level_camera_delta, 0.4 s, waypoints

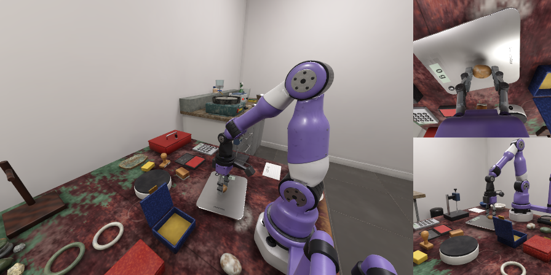R 64 386 408, 0 100 -1, -53 -1 -85, 37. Camera 442, 0 40 92, 100 0 0

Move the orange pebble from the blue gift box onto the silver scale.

R504520502501500500517
